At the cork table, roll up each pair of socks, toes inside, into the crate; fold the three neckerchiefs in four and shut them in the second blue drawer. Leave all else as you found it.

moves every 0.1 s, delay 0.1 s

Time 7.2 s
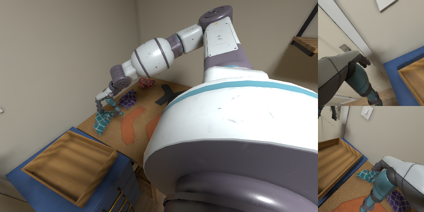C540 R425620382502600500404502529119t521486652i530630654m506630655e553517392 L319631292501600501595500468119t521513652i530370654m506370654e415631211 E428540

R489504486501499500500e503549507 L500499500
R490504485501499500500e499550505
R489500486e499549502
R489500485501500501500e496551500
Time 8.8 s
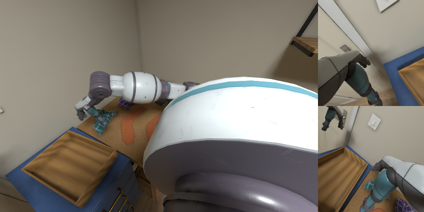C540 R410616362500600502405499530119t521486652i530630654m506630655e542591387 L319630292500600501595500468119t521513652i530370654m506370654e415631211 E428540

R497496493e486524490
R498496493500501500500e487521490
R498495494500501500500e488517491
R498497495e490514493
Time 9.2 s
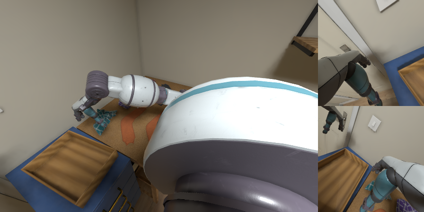C540 R409614359499600501405499531119t521486652i530630654m506630655e537601383 L319630292500600501595500468119t521513652i530370654m506370654e415631211 E428540

R499499496499501499500e492512494
R499499497e493508496
R499498498e495505497
hold
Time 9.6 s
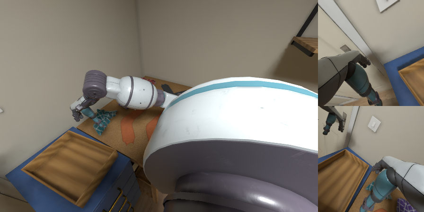C540 R408613357500600500405500532119t521486652i530630654m506630655e533606380 L319630292500600501595500468119t521513652i530370654m506370654e415631211 E428540

R500499500
hold
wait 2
E492509
E477525
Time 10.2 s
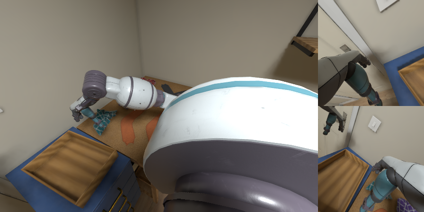C540 R408613357500600500405500532119t521486652i530630654m506630655e533606380 L319630292500600501595500468119t521513652i530370654m506370654e415631211 E428540

E465537
E467535
hold
hold
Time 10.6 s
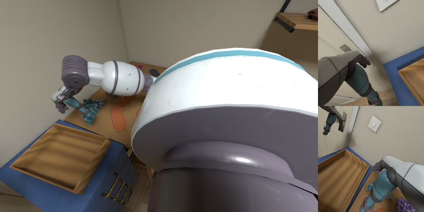C547 R394611347500600500402500521119t521486652i530630654m506630655e515604385 L313628271500600501598500479119t521513652i530370654m506370654e418629203 E422547

hold
hold
hold
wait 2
Re497510493
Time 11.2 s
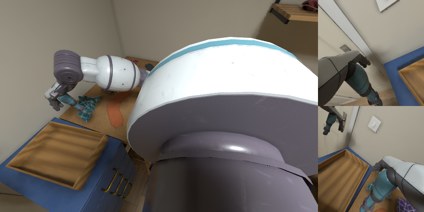C549 R391611345500600500402500519119t521486652i530630654m506630655e512604385 L312628268500600501598500481119t521513652i530370654m506370654e419628202 E420549

Re494524484
Re490532477
Re489533474
Re487532473
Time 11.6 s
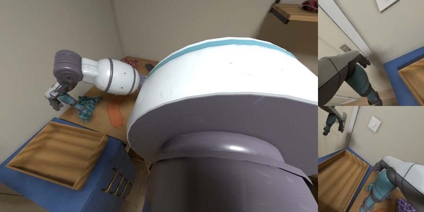C549 R391611345500600500402500519119t521486652i530630654m506630655e510612380 L312628268500600501598500481119t521513652i530370654m506370654e419628202 E420549

Re486530472
Re486529472
Re485527471
Re484525470
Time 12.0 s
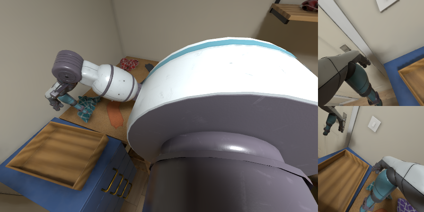C549 R391611345500600499402500519119t521486652i530630654m506630655e504624369 L312628268500600501598500481119t521513652i530370654m506370654e419628202 E420549

Re483524469
Re483522469
Re482521469
Re482519469
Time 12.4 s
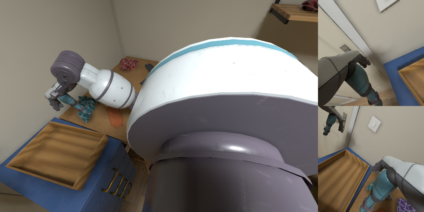C549 R391611345500600499402500519119t521486652i530630654m506630655e498634356 L312628268500600501598500481119t521513652i530370654m506370654e419628202 E420549

R500501499e482517468
Re485512474
hold
hold
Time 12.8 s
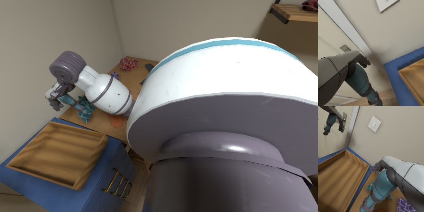C549 R391611345500600500402500519119t521486652i530630654m506630655e491641343 L312628268500600501598500481119t521513652i530370654m506370654e419628202 E420549

hold
hold
hold
L505498490e498502485
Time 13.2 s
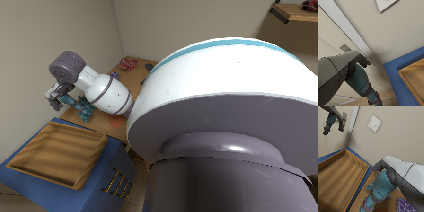C549 R391611345500600500402500519119t521486652i530630654m506630655e490641343 L312628268500600501598500481119t521513652i530370654m506370654e419628202 E420549

L510496479e496504467
L516495467e493502447
L519494462e491498434
L521493458e492493428
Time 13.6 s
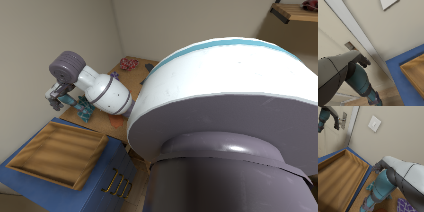C549 R391611345500600500402500519119t521486652i530630654m506630655e491641343 L317626259500600501598501481119t521514652i530370654m506370654e417629190 E420549

L522494458e499496440
L522493459
L522494460
L521494459
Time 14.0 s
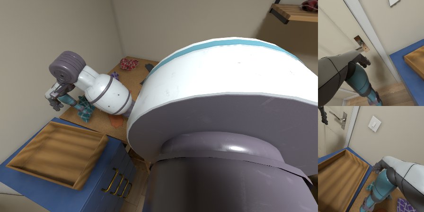C549 R391611345500600500402500519119t521486652i530630654m506630655e491641343 L325623242499600501598501481119t521514652i530370654m506370654e417629166 E420549

L521493458499500499500
L521493457
L521493458
L521493459
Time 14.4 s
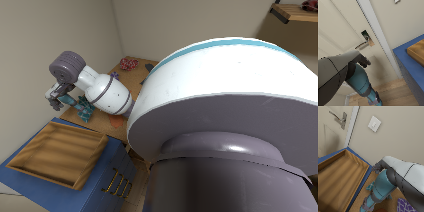C549 R391611345500600500402500519119t521486652i530630654m506630655e491641343 L333620225499600500598501481119t521514652i530370654m506370654e424631153 E420549

L521493459
L521493459
L521493458
L521493458
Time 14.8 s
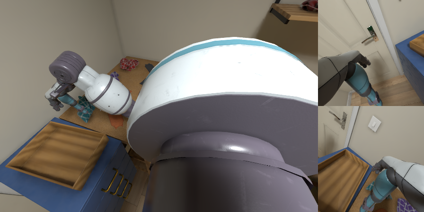C549 R391611345500600500402500519119t521486652i530630654m506630655e490641343 L342618209499600500598501481119t521514652i530370654m506370654e431632139 E420549

L521493459
L521493460
L521493460
L521493459
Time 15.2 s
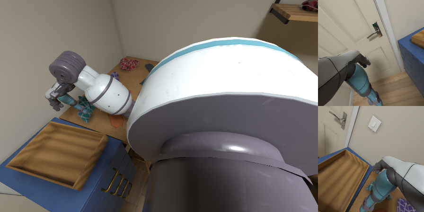C549 R391611345500600500402500519119t521486652i530630654m506630655e490641343 L350615192499600500598501481119t521514652i530370654m506370654e440632126 E420549

L520493459
L520493459
L520493461499500499500
L516495468
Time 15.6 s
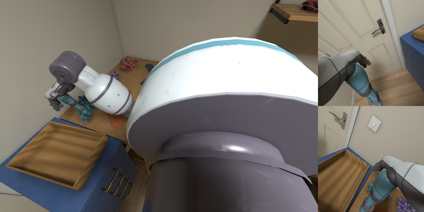C549 R391611345500600500402500519119t521486652i530630654m506630655e491641343 L359612175499600500598501481119t521514652i530370654m506370654e451630114 E420549

L511497478
L505499489
L502499497
hold
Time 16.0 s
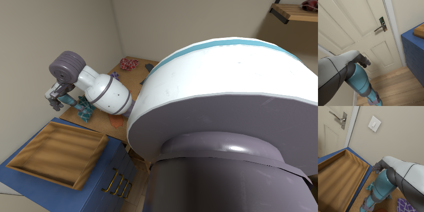C549 R391611345500600500402500519119t521486652i530630654m506630655e490641343 L363611167500600500598500481119t521514652i530370654m506370654e458628108 E420549

hold
E502500
E515498
E541496
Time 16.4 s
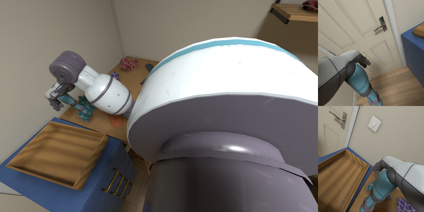C549 R392611345500600500402500519119t521486652i530630654m506630655e491641343 L362611167500600500598500481119t521514652i530370654m506370654e457628108 E421549

E574492
E607489
E634486
E652485
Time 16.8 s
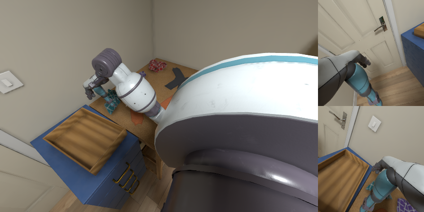C547 R429611371500600500412500547119t521486652i530630654m506630655e523642339 L349611210500600500588500453119t521514652i530370654m506370654e422629124 E438547

E659484
E655485
E639486
E613489
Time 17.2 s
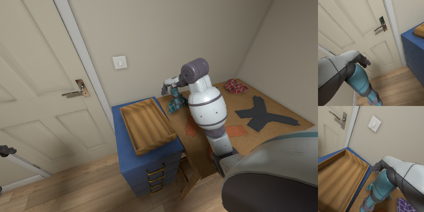C543 R525612383500600500458500591119t521486652i530630654m506630655e582643301 L364612302500600500543500409119t521514652i530370654m506370654e372630190 E475543

E578492
hold
hold
hold
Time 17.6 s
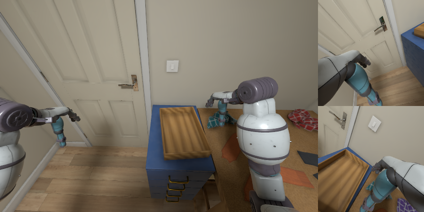C541 R573613365500600500489500599119t521486652i530630654m506630655e600644269 L394613341500600500511500401119t521514652i530370654m506370654e365631233 E494541

hold
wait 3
B497500498
B487500493
B472500484
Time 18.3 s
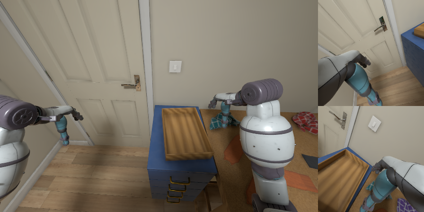C541 R574613364500600500491500600119t521486652i530630654m506630655e600644268 L396613342500600500510500400119t521514652i530370654m506370654e365631234 E494541

B457501476
B445502470
B439502467
B439502466
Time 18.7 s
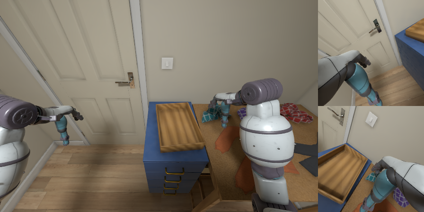C541 R574613364500600499491501600119t521486652i530630654m506630655e600643268 L396613342500600499510499400119t521514652i530370654m506370654e365630234 E494541

B444501468
B454501473
B467501481
B483501491
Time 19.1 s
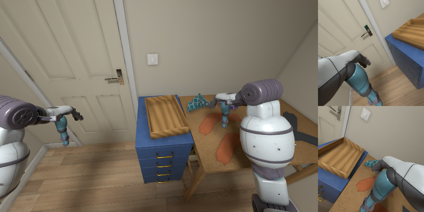C541 R574613364500600500491500600119t521486652i530630654m506630655e600644269 L396613342499600500510500400119t521514652i530370654m506370654e365631235 E494541

B496499498
B502497500
B502495500
B500493500
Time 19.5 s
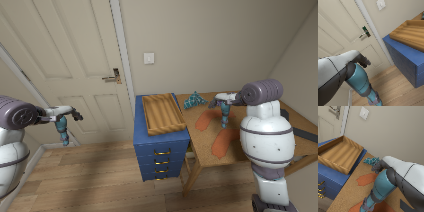C541 R575613364500600500491500600119t521486652i530630654m506630655e601644268 L396613342500600500510500400119t521514652i530370654m506370654e366631234 E494541

B499490500
B499487500
B499485500
B500483500
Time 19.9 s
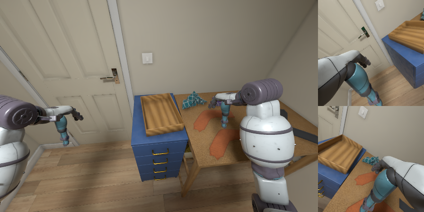C541 R575613364500600500491500600119t521486652i530630654m506630655e600644269 L396613342500600500510500400119t521514652i530370654m506370654e365631235 E494541

B500480500
B500478500
B500476500
B500474500
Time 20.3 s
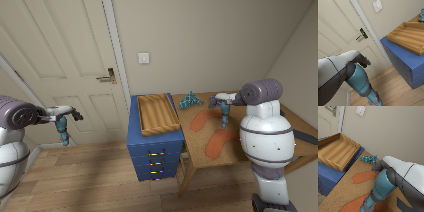C541 R575613364500600500491500600119t521486652i530630654m506630655e600644268 L396613342500600500510500400119t521514652i530370654m506370654e365631234 E494541

B500472500
B500470500
B500469500
B500467500
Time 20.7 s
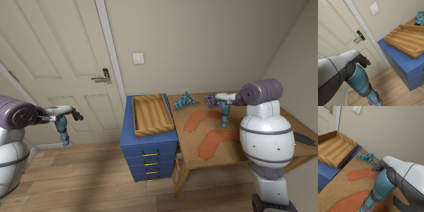C541 R575613364500600500491500600119t521486652i530630654m506630655e600644268 L396613342500600500510500400119t521514652i530370654m506370654e365631234 E494541

B500465500
B500464499
B500463499
B500461500
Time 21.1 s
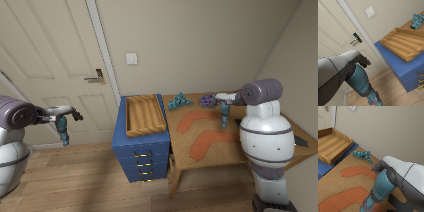C541 R575613364500600500491500600119t521486652i530630654m506630655e600644268 L396613342500600500510500400119t521514652i530370654m506370654e365631234 E494541

B500460500
B500459500
B500459500
B500458500
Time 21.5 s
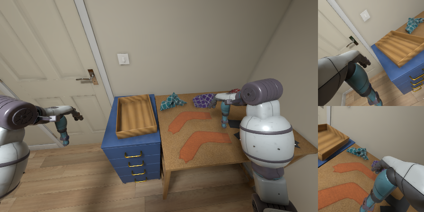C541 R574613364500600500491500600119t521486652i530630654m506630655e600644268 L396613342500600500510500400119t521514652i530370654m506370654e365631234 E494541

B500457500
B500457500
B500457500
B500457500
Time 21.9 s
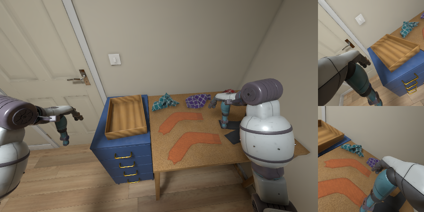C541 R574613364500600500491500600119t521486652i530630654m506630655e600644268 L396613342500600500510500400119t521514652i530370654m506370654e365631234 E494541

B500457500
B500457500
B500457499
B500458500
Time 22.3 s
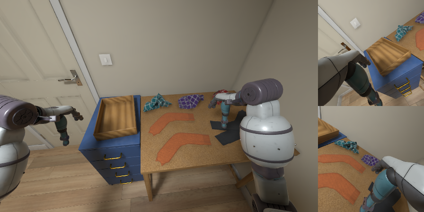C541 R574613364500600500491500600119t521486652i530630654m506630655e600644268 L396613342500600500510500400119t521514652i530370654m506370654e365631234 E494541

B500458500
B500459500
B500460500
B500462500
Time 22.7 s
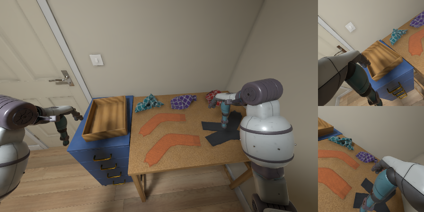C541 R574613364500600500491500600119t521486652i530630654m506630655e600644268 L396613342500600500510500400119t521514652i530370654m506370654e365631234 E494541

B500463500
B500464499
B500465500
B500467500
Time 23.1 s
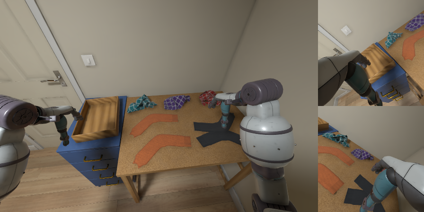C541 R574613364500600500491500600119t521486652i530630654m506630655e600644268 L396613342500600500510500400119t521514652i530370654m506370654e365631234 E494541

B500469500
B500471500
B500472500
B500474500
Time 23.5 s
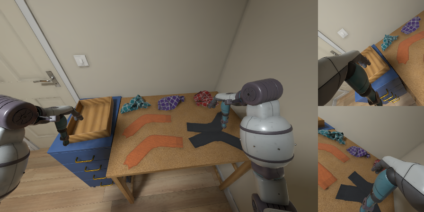C541 R574613364500600500491500600119t521486652i530630654m506630655e600644268 L396613342500600500510500400119t521514652i530370654m506370654e365631234 E494541

B500476500
B500479500
B500481500
B500483500
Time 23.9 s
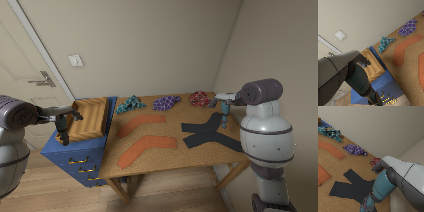C541 R574613364500600500491500600119t521486652i530630654m506630655e600644268 L396613342499600500510500400119t521514652i530370654m506370654e365631234 E494541

B500486500
B500488500
B500490500
B500492500
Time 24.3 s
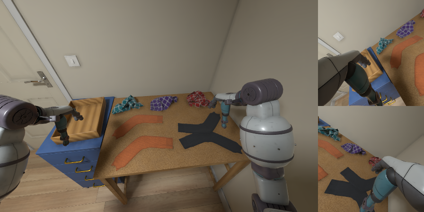C541 R574613364500600500491500600119t521486652i530630654m506630655e600644268 L396613342500600500510500400119t521514652i530370654m506370654e365631234 E494541

B500495500
hold
hold
hold
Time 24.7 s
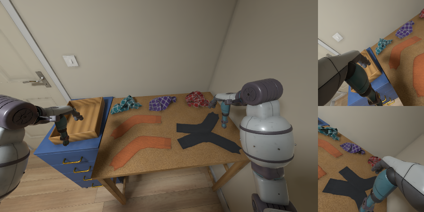C541 R574613364500600500491500600119t521486652i530630654m506630655e600644268 L396613342499600500510500400119t521514652i530370654m506370654e365631234 E494541

R488500506e511493503 L504501504500502500500
R476501512500501500500t500505501i500497501m500498500e519486509 L509501509500505500500t500495501i500503501m500502500
R465503518t500501500i500499500m500499500e507488517 L514503514500507500500t500499500i500501500m500501500
R457506522500502500500t500504501i500496501m500495500e486497522 L515506517500509500500t500496501i500504501m500505500
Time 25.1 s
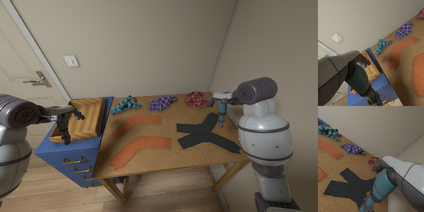C541 R570613367500600500491500600119t521487652i530629654m506630654e604641270 L397613344500600500507500400119t521513652i530371654m506370654e365630236 E494541

R452508523t500505500i500495500m500495500 L515508518500509499500t500495500i500505500m500505500
R453510523t500508501i500494500m500494500 L515510518500510499500t500493501i500506500m500506500
R456512521501501501500i500495500m500495500 L516512517500510500500t500494500i500505500m500505500
R459513521501502501500t500506500i500495500m500494500 L516513517501509500500t500495500i500505500m500505500
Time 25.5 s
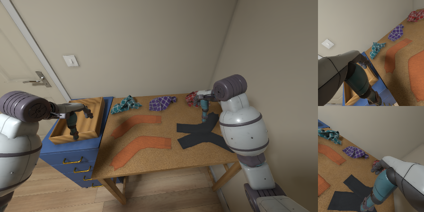C541 R552616375501600499493501600109t522494653i530622655m506624654e597640279 L404616351500600499494499400109t522506653i530378655m506376654e367631242 E494541

R460515521i500494500m500495500 L516515516501509499500t500495500i500506500m500505500
R460517521500501500500t500504500m500494500 L515517516500509499500t500495500m500506500
R462518520500502500500t500505500i500495500m500495500 L514519516500510499500t500494500i500505500m500505500
R463520520t500505500i500494500m500494500 L513520517501510500500t500495500i500506500m500506500
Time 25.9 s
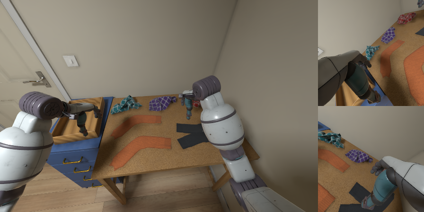C541 R536622384500600499495501600096t522500653i530616654m506618654e585641286 L410622357500600499481499402097t522500653i530384654m506382654e369631246 E494541

R465521520501501501500t500505500i500494500m500495500 L513521516501509500500t500495500i500506500m500505500
R466521519501501500500t500505500i500494500m500494500 L514521515501509500500t500495500i500506500m500506500
R468522518501502500500t500505500i500494500m500495500 L514522515500509499500t500495500i500506500m500505500
R468523518t500505500i500494500m500494500 L513523516500510499500t500495500i500506500m500506500
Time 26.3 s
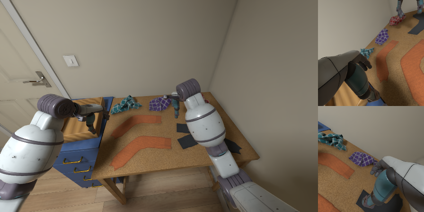C541 R521630392500600499498501600084t522506653i530609654m506611654e575642290 L416630364499600500467499405084t522494653i530391654m506389654e372633248 E494541

R470524518501502500500t500504500i500494500m500495500 L512524516500510499500t500495500i500506500m500505500
R471525518t500504500i500495500m500495500e487499506 L512525515501509500500t500495500i500505500m500505500
R473529518501502501500t500504500i500495500m500495500e494497507 L512529515501509500500t500496500i500505500m500505500
R476533517501502501500t500506500i500495500m500495500e503494509 L512533514500509500500t500496500i500505500m500505500
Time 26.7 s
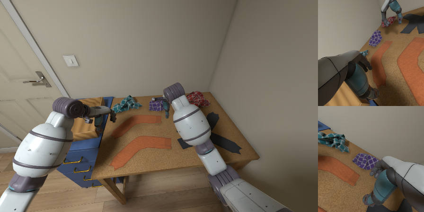C541 R509640400501600499500501600072t522511653i530602654m506605654e566642292 L421640370500600499455499411071t522488653i530398654m506395654e375634252 E494541

R477537516501502501500i500495500m500495500e500496506 L512537514500509500500t500496500i500505500m500505500
R479539515t500504500i500495500m500495500e494498503 L511538514501509500500t499496500i500505500m500505500
R483534512500501500500t500504500m500495500e496498503 L508532511501507499500t500496500m500505500
R488523509t500504500m500495500e504494507 L505522508501505499500t500496500m500505500
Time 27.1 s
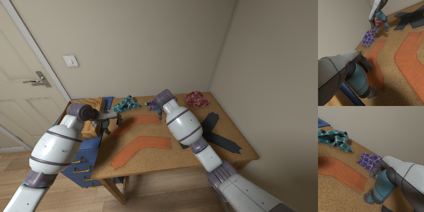C541 R499654406500600499503501600061t522516653i530596654m506599654e565640295 L426655376499600499444499417061t522484653i530404654m506401654e379636254 E494541

R496512505501501501500t500504500m500497500e508495505 L502511503t500496500
R499505501t500503500i500497500 L502504501500501500500t500496500i500503500m500501500
Rt500508499i500494499m500498499 Lt500491499i500506499m500502499
Rt499500500i501500500m499500500 Lt500499500i500499500m499500500
